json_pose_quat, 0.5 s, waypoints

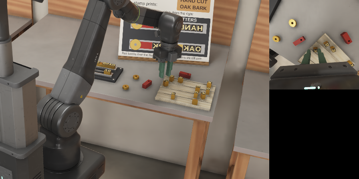R 589 -144 911, -1 0 -100, 87 -49 -1, 24. Camera -920 -749 1800, 77 38 -52, 48 -88 7
{"arm": {"position": [0.589, -0.144, 0.911], "rotation": [0.003, -0.864, -0.503, 0.001], "gripper": 0.024}}

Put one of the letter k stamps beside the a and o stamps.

{"arm": {"position": [0.590, -0.151, 0.901], "rotation": [-0.001, -0.871, -0.492, -0.002]}}
